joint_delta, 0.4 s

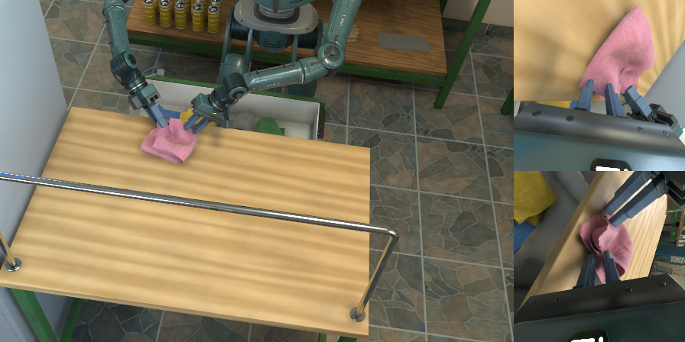R joints 46 68 -59 91 111 -43 38, 527 -298 832, 44 60 -67, 39 54 75, 16. L joints 69 -5 -81 60 73 -51 -101, 521 -205 825, 18 -59 -79, 23 -75 62, 22. Torso joints 338. Base. Camera 1728 38 2210, -61 -1 -79, -11 99 7

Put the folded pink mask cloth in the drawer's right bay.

R489514514500527497467504 L499499499497500500499501 B500500500
